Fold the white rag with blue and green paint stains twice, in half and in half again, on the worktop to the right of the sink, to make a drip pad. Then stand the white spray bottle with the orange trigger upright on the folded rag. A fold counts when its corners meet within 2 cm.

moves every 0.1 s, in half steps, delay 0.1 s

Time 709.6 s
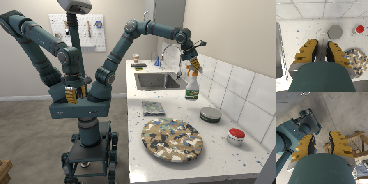C524 R429573396499600500474500403038e358494429 L585549454550587495488500401021e492499503

L388496480e455494557
L378496475e457498557
L372496474e461502556
L372496476e466506551
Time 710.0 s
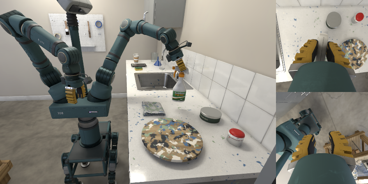C524 R429573396499600500474500403038e358494429 L562549450550587495488501401021e483497514

L370496475e468506544
L374496476e475506535
L380496476e481506528
L405496482
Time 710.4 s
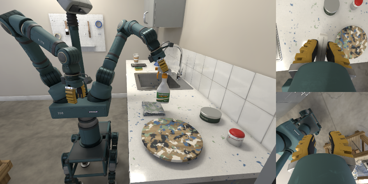C524 R429573396499600500474500403038e358494429 L536550444549587495488501401021e477498522

L433496487
L464496495
L486496499
hold
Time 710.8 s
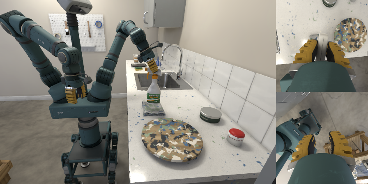C524 R429573396500600500474500403038e358494429 L524550442549587495488500401021e475498525

hold
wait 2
L498494500
hold
hold
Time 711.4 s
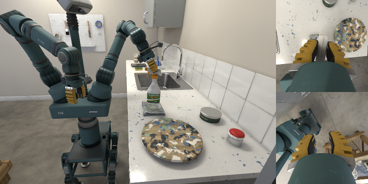C524 R429573396500600500474500403038e358494429 L524549442549587494488500401021e475498525

hold
L500514500
L500532502
L500542502
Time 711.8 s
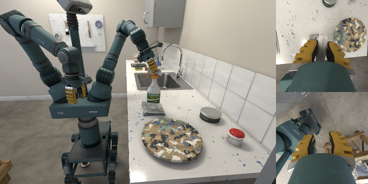C524 R429573396500600500474500403038e358494429 L524550442549587494488500401021e475498525

L498540501
L498538500
L498534500
L498520500
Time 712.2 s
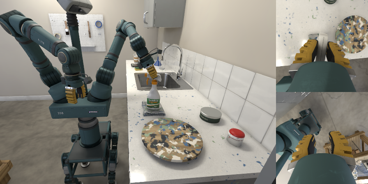C524 R429573396500600500474500403038e358494429 L524559442550587494489500401021e475497523

hold
hold
hold
L500502500500500500536
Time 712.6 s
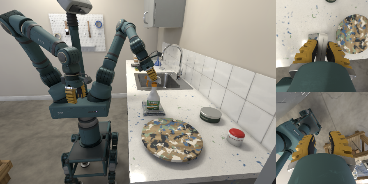C524 R429573396500600500474500403038e358494429 L524562442550586494488500401021e475497522

hold
hold
hold
hold
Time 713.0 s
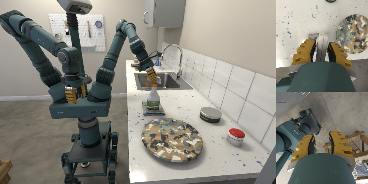C524 R429573396500600500474500403038e358494429 L524562442550586494488500401043e475497522

hold
hold
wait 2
L487480501e502510515
L476458504e500514525
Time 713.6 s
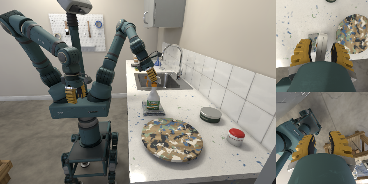C524 R429573396500600500474500403038e358494429 L524562442550586494488500401051e475497522

L470442505
L470436505
L473424501
L479416501
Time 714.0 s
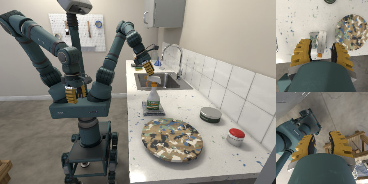C524 R429573396500600500474500403038e358494429 L518552443550586494488500401051e474499527

L485424500
L491444502
L496470499e506502500
L500490500
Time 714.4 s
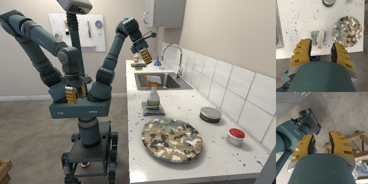C524 R429573396500600500474500403038e358494429 L515536443550587494488500401051e473500528

hold
hold
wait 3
L500502498
hold
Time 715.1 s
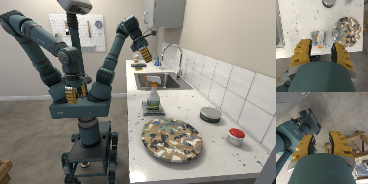C524 R429573396500600500474500403038e358494429 L515535443550587494488500401051e474500528

hold
hold
hold
hold
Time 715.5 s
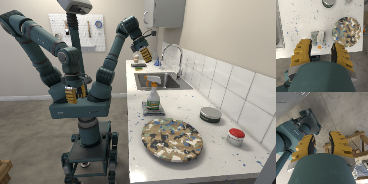C524 R429573396500600500474500403038e358494429 L515535443550587494488500401051e474500528

hold
hold
hold
hold
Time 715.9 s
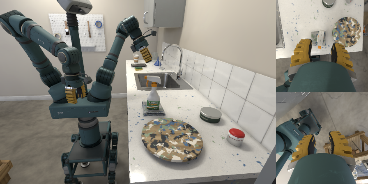C524 R429573396500600500474500403038e358494429 L515535443550587494488500401051e474500528

hold
hold
hold
hold
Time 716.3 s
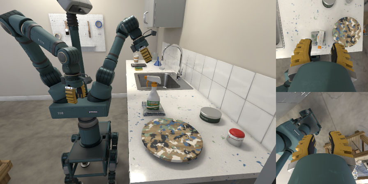C524 R429573396500600500474500403038e358494429 L515535443550587494488500401051e474500528

done
